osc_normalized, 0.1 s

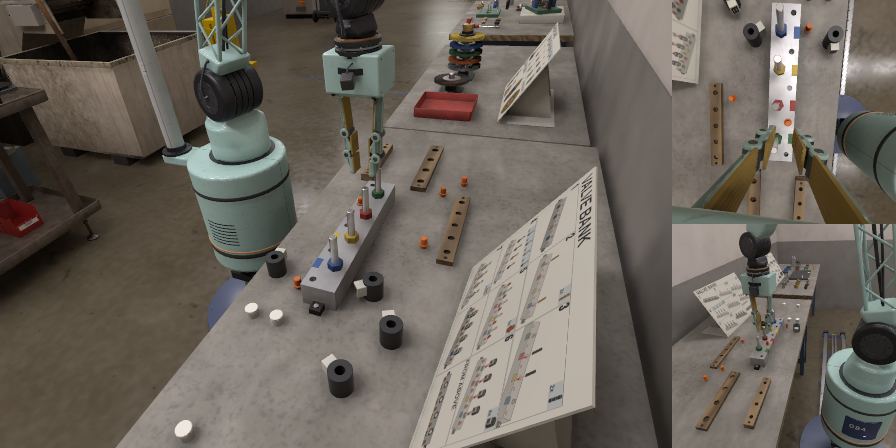R -106 -442 156, 0 -2 -100, 7 100 -2, 34. Base. Camera -866 -736 582, 72 36 -59, 40 -91 -7

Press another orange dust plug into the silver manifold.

[0.120, -0.104, 0.016, 0.000, 0.000, 0.000, 0.62, 0.000, 0.000, 0.000]
